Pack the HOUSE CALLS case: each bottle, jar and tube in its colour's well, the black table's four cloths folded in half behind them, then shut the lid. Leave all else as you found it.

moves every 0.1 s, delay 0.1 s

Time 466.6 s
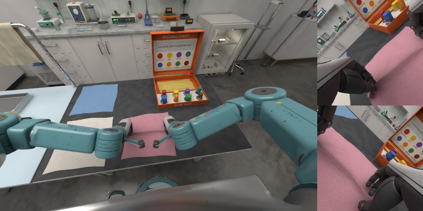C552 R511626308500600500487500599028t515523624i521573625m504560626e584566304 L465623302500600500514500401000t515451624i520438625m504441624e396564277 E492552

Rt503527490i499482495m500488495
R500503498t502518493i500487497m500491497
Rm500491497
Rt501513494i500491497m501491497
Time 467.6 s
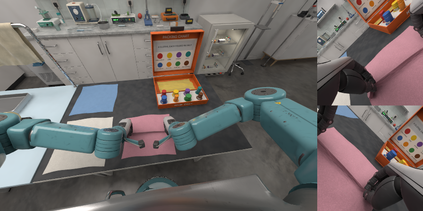C552 R511627308500600500486500599000t517545620i521559623m505551624e584566304 L465623302500600500514500401000t515451624i520438625m504441624e396564277 E492552

R500504497t501518492
R499503497 L500499500
R499500498i498487495m497489495 L500498500
R499494498t500520491 L500495500
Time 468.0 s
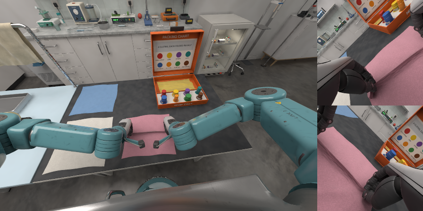C552 R511627308501600500487500599000t518544621i522558624m508550625e584566304 L465622302500600500514500401000t515451624i520438625m504441624e396564277 E492552

R499487499m499488494 L500492500
R500479501500499500500t501521490i499485494m502489495 L500487500
R500475502m503489495 L500483500
R500473502t501521490i500483493e501484506 L500479501e498486504
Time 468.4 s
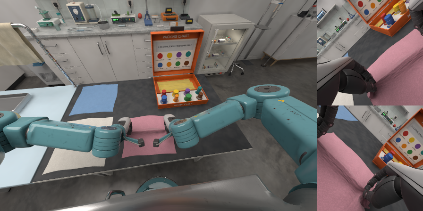C552 R511620307500600499485501599000t518545621i520559624m503546624e584564305 L465618302500600500514500401000t515451624i520438625m504441624e396563277 E492552

R499472502e500483506 L500477501e499485506
R500472502e499484506 L500475501e499485505
R499472502m500498498e499485505 L500474502e499487505
R499473503e500485504 L500474503499501500500e499485504
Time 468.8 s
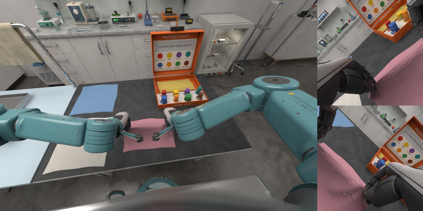C552 R511609308500600499485501599000t520546621i521560625m505537620e584558307 L465608302500600500514500401000t515451624i520438625m504441624e395557279 E492552

R499474504t499520489e500484504 L500475503e499485504
R499474506 L500475505500500500500e499484504
R499474507 L499474506
R499474508 L499474508
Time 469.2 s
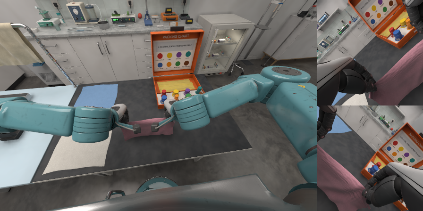C552 R510597310500600499485501599000t520546621i521560625m505537619e584551309 L465597304500600500514500401000t515451624i520438625m504441624e395551281 E492552

R499474509 L499474509
R498474511 L499474510
R498475511 L499475510
R499479510 L499478510
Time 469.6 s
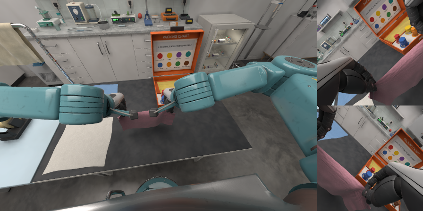C552 R510586314500600499485501599000t520546621i521560625m505537619e584545309 L464586308500600500514500401000t515451624i520438625m504441624e394544281 E492552

R499484509 L499482508
R499489506 L499488506
R499493504 L499493504
hold
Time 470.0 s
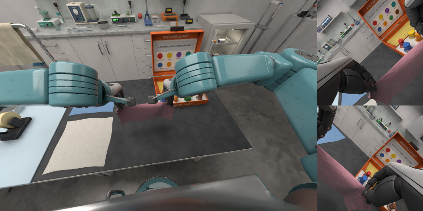C552 R509580317501600499485501599000t520546621i521560625m505537619e584541310 L464579311500600500514500401000t515451624i520438625m504441624e394540282 E492552

hold
hold
L500500500 B501497500
B503488500
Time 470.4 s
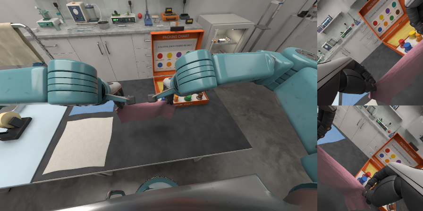C552 R509579318501600499485501599000t520546621i521560625m505537619e584540310 L464579311500600500514500401000t515451624i520438625m504441624e394540282 E492552

B505476500
R503500501500500501500 B508463500
B511452500
B513445500
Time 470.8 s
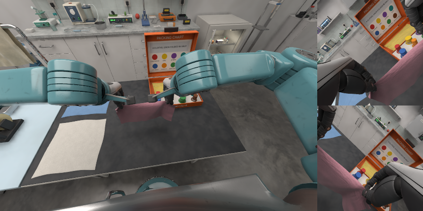C552 R510579318500600499485501599000t520546621i521560625m505537619e582540309 L464579311500600500514500401000t515451624i520438625m504441624e392540281 E492552

B514442500
B513442500
B512445500
B511451500
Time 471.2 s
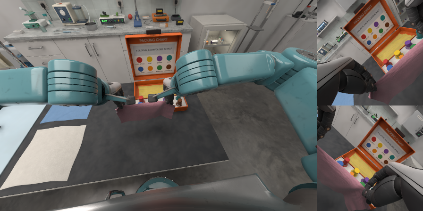C552 R509579318500600499485501599000t520546621i521560625m505537619e581540308 L464579311500600500514500401000t515451624i520438625m504441624e391539280 E492552

B510460500
B507472500
B503486500
hold
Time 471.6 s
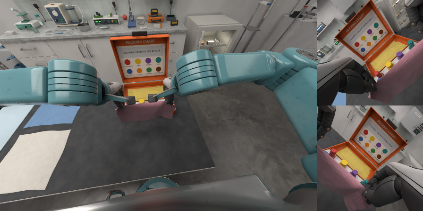C552 R509579317500600499485501599000t520546621i521560625m505537619e583540309 L463579311500600499514500401000t515451624i520438625m504441624e393539281 E492552

hold
hold
hold
hold
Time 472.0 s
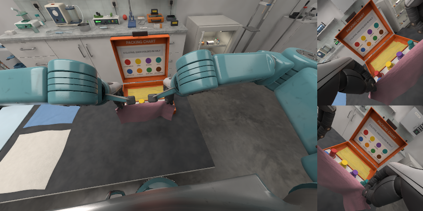C552 R509579318500600499485501599000t520546621i521560625m505537619e584540310 L464579311500600500514500401000t515451624i520438625m504441624e394539282 E492552

hold
hold
R500500503 L500500503
R500499507 L500499507
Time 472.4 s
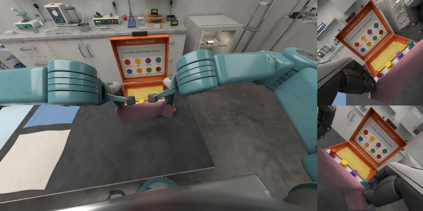C552 R509579318500600499485501599000t520546621i521560625m505537619e584540310 L464579311500600500514500401000t515451624i520438625m504441624e394540282 E492552

R500497513 L500498513
R500496518 L500496518
R499496526 L499496525
R498495531 L498496531
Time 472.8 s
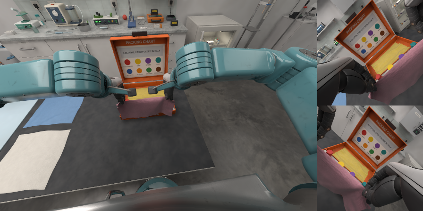C552 R509578324500600499485501599000t520546621i521560625m505537619e585540309 L464578317500600499514499401000t515451624i520438625m504441624e395539282 E492552

R498496534501501500500 L497496534
R497497534 L497497535
R496498534 L496498535e506497504
R495498535 L495499535e506497504
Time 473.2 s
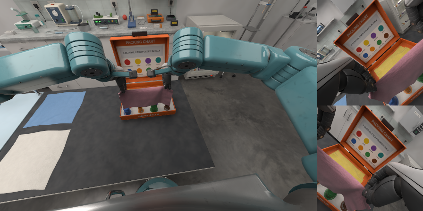C552 R508577338500600499486501599000t520546621i521560625m505537619e584539310 L462576332500600499514499401000t515451624i520438625m504441624e397539284 E492552

R495499535 L495499535e506498504
R495499535 L495499535
R496499534 L496499534
R496501533e489497503 L495500533
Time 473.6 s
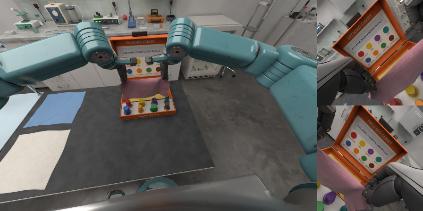C552 R506576353500600499486501599000t520546621i521560625m505537619e581539311 L460576347500600499514499401000t515451624i520438625m504441624e400538286 E492552

R495507532 L495507532
R495514531 L496514530
R497522521 L497522521
R499527510 L499527510
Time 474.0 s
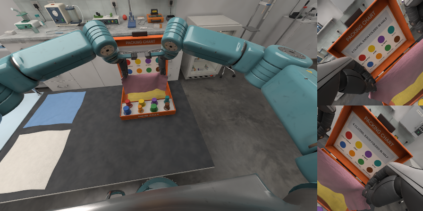C552 R504580366500600499486501599000t520546621i521560625m505537619e575540312 L459580360500600499514499401000t515451624i520438625m504441624e405540289 E492552

R500526501 L500527501
R500523497 L501523497
R501517497 L500516497501500500500e497505498
R500511497 L500510497
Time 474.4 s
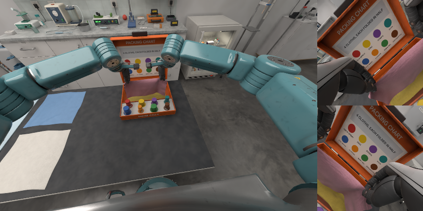C552 R504591367500600500486500599000t520546621i521560625m505537619e574545312 L459591360500600499514499401000t515451624i520438625m504441624e406545289 E492552

L500504498
L500502499
hold
hold
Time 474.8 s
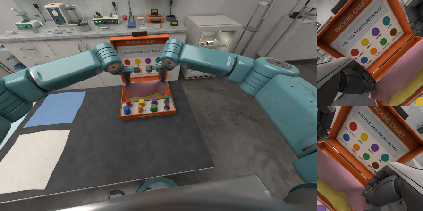C552 R504592366500600500486500599000t520546621i521560625m505537619e575547312 L458592360500600500514500401000t515451624i520438625m504441624e405546288 E492552

hold
hold
hold
R499500499
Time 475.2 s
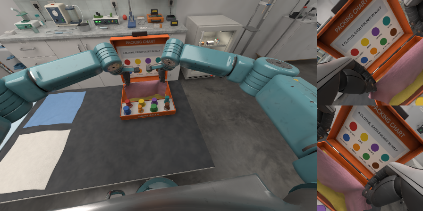C552 R504592366500600500486500599000t520546621i521560625m505537619e575547312 L458592360500600500514500401000t515451624i520438625m504441624e405546288 E492552

hold
hold
hold
R501501499 L500500499
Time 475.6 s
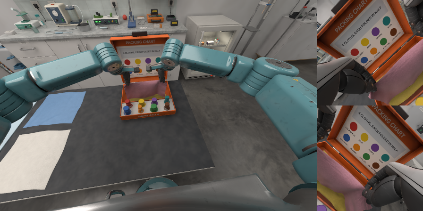C552 R504592366500600500486500599000t520546621i521560625m505537619e575547312 L458592360500600500514500401000t515451624i520438625m504441624e405546288 E492552

R501501497 L501500497
R502501494 L501500494
R502501491 L501501491
R502502488e507498499 L501502487
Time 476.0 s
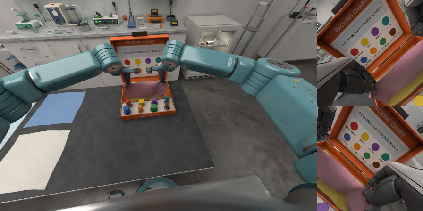C552 R504593364500600500486500599000t520546621i521560625m505537619e576547311 L459592358500600500514500401000t515451624i520438625m504441624e405546288 E492552

R502504487 L502504486
R501508493 L501508493
R500511501 L500511501
R499512508 L499512508
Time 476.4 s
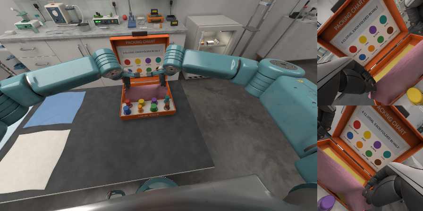C552 R505595361500600500486500599000t520546621i521560625m505537619e578547311 L459595354500600500514500401000t515451624i520438625m504441624e403547287 E492552

R498511512 L498511512
R498509513 L498510514
R498508514501500500500 L498509514501500500500
R498508514 L499508514
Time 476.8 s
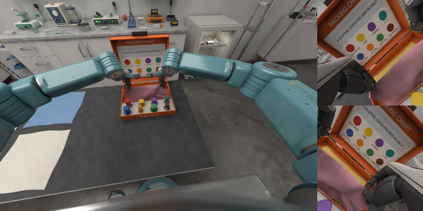C552 R504599365500600500486500599000t520546621i521560625m505537619e576550311 L458599359500600500514500401000t515451624i520438625m504441624e405549287 E492552

R498508514502500500500 L498507514502500500500
R499508514 L498507514
R498508514502500501500 L498508514502500500500
R498508514503500501500 L498508514503500500500
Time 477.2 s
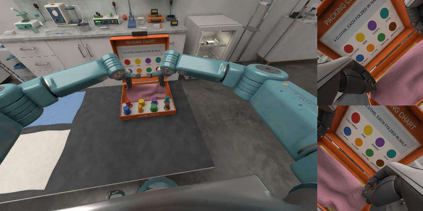C552 R504603372500600502486498599000t520546621i521560625m505537619e572551311 L458602365500600502514502401000t515451624i520438625m504441624e408551288 E492552

R498508514 L498509513e506501502
R498509513502500500500 L498509513502500500500
R498509513503500500500 L498508514503500500500
R499509513503500501500 L498509513503500501500
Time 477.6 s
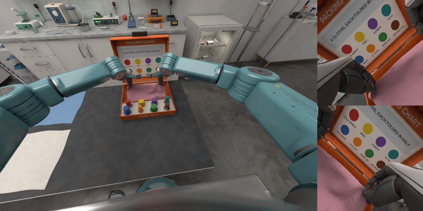C552 R502606378500600505486495599000t520547621i521560625m505537619e569553312 L457606371500600505514505401000t515451624i520438625m504441624e411552290 E492552

R498509513503500501500 L499509513503500501500
R498509513503500501500 L498509513503500500500
R498510513503500500500 L498510512503500500500
R498510512503500500500 L498510512503500500500
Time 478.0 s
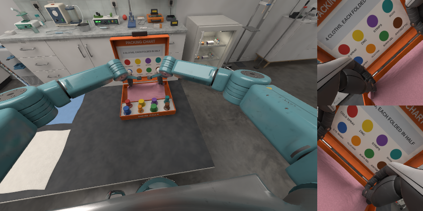C552 R502610383498600509486491599000t520547621i521560625m505537619e565556311 L456610377499600509514509401000t515451624i520438625m504441624e415555291 E492552

R499510511503500500500 L499510512503500501500
R499509510503500501500 L499508510503500501500
R499507508 L499507507
R499505505 L499505505
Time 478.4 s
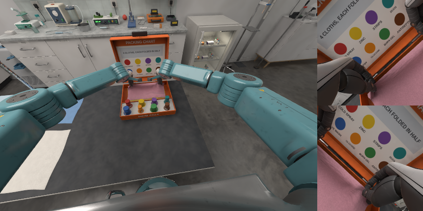C552 R501614388498599513486487598000t520547621i521560625m505537619e561558311 L455614382498599513514513402000t515451624i520438625m504441624e418557291 E492552

R499503502501500500500 L500503503501500500500
R500501501
Ri499481492 L500501500
hold
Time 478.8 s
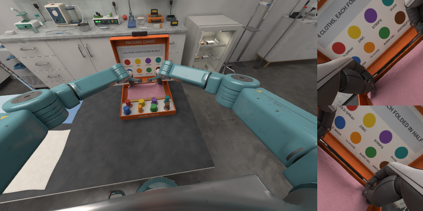C552 R501615389498599514486486598000t520547621i521560625m505537619e560559311 L455615383498599514514514402000t515451624i520438625m504441624e420558291 E492552

hold
Rt499520490
Rt498511494i500488495m500506503 Lt503481491i500512496m500505498
Rt496492501i500501499m499522506 Lt501506499i500500499m500495500
Rt495477503i500511500m499532506 Lt500520501i500491501m500488501
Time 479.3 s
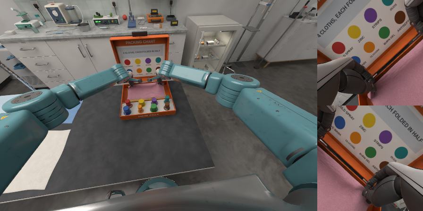C552 R501615389498599514486486598000t520546621i521560625m505540621e560559311 L455615383498599514514514402000t515451624i521438625m504441624e420558291 E492552

Rt495474503i500513501m499523503 Lt500525500i500489501m500486501
Rt498481502m500514500 Lt499524500i501490501
Rt499492501m500507500 Lt500513500i500496500m500496500
Lt500505500i500499500
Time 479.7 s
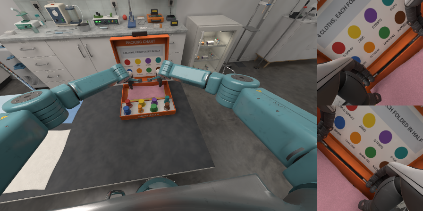C552 R501615389498599514486486598033t515522624i521572625m504569625e560559311 L455615383498599514514514402034t515476624i521428625m504428625e420558291 E492552

hold
Rm500501500
Rt500501500
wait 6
R500499500 L500498500
R501496500e502495502 L500496499
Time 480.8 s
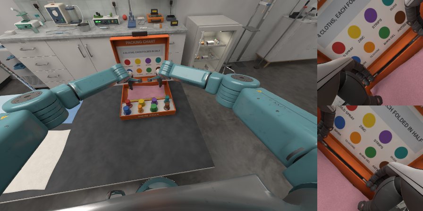C552 R501615389498599514486486598036t515521625i521572625m504572625e560559311 L455615383498599514514514402037t515479624i521427625m504427625e420558291 E492552

R501492499 L499492498
R502488497500499500500 L498488496
R501484493499499500500 L500484493499499499500
R502482490497500499500 L501483490497499499500
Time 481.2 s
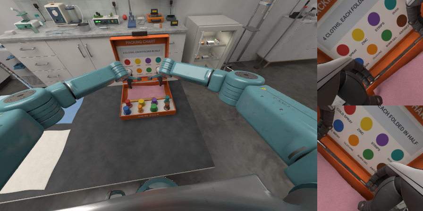C552 R502611388498599514486486598036t515521625i521572625m504572625e562556311 L455611381498599514514514402037t515479624i521427625m504427625e418556291 E492552

R502482487496500499500 L502482487496500499500e490487499
R502484484495500499500 L502483484495500499500e489487499
R503486482495500499500 L502487482495500500500e489490498
R502489481494500499500 L503490481494500500500
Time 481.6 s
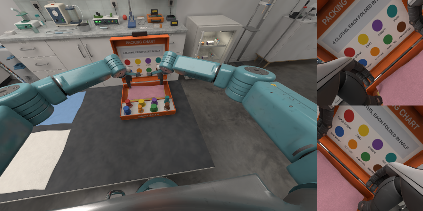C552 R502604382499600508486492599036t515521625i521572625m504572625e566553312 L456604375499600508515508401037t515479624i521427625m504427625e413552291 E492552

R502492483495500500500 L502493483495500499500
R502495486496500500500 L502494486496500499500
R502498490497500499500 L501497490497500500500
R501499494498500499500 L501498494498500500500
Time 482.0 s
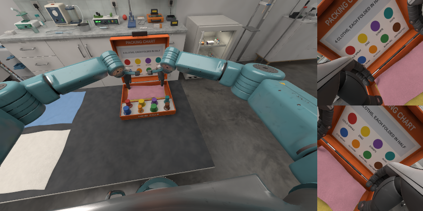C552 R504601375500600502486498599036t515521625i521572625m504572625e570551312 L457601368500600502515502401037t515479624i521427625m504427625e410550290 E492552

R500499497 L501500497
hold
hold
hold
B500501500
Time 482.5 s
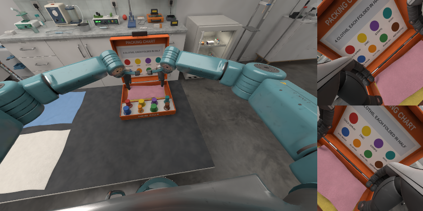C552 R504601374501600501486499599036t515521625i521572625m504572625e571551312 L457601367500600501515501401037t515479624i521427625m504427625e409550289 E492552

B500504500
B499510500
B498518500
B497526500
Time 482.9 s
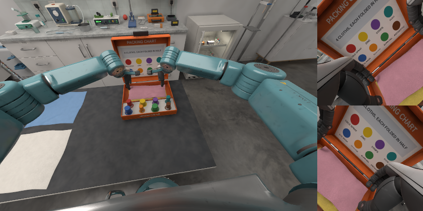C552 R503601374500600501486500599036t515521625i521572625m504572625e571550312 L457601367500600501515501401037t515479624i521427625m504427625e410550289 E492552

B497533500
B496540500
B496547500
B495552500
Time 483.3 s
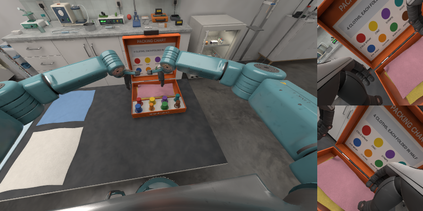C552 R503601374500600501486500599036t515521625i521572625m504572625e573550312 L457601367500600501515501401037t515479624i521427625m504427625e411550290 E492552

B495557499
B494561499
B494564500
B494567500
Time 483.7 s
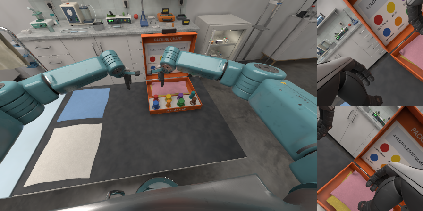C552 R504601374500600501486500599036t515521625i521572625m504572625e574551313 L457601367500600501515501401037t515479624i521427625m504427625e412550290 E492552

B494569500
B493570500
B493570500
B493569499
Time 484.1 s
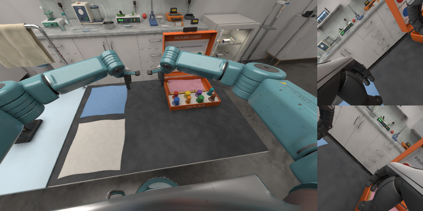C552 R504601374501600501486500599036t515521625i521572625m504572625e574551313 L457601367500600501515501401037t515479624i521427625m504427625e413550290 E492552

B494567499
B494565500
B494561500
B495557500
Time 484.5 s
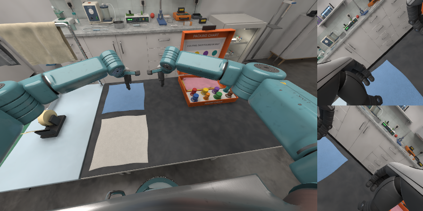C552 R504601374501600501486500599036t515521625i521572625m504572625e574550313 L457601367500600501515501401037t515479624i521427625m504427625e413550290 E492552

B495552500
B496546500
B496540500
B497533500
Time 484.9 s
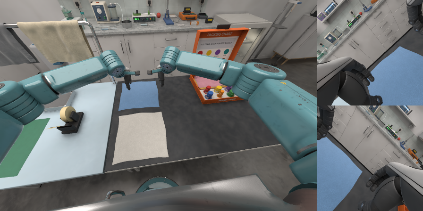C552 R504601374501600501486499599036t515521625i521572625m504572625e573551312 L457601367500600501515501401037t515479624i521427625m504427625e412550290 E492552

B498526500
B498519500
B499511500
hold
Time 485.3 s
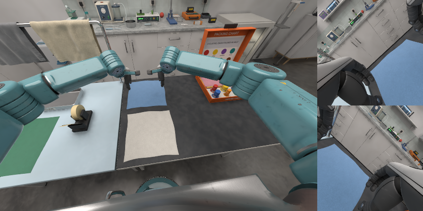C552 R504601374501600501486500599036t515521625i521572625m504572625e572550312 L457601367500600501515501401037t515479624i521427625m504427625e410550290 E492552

hold
hold
hold
hold
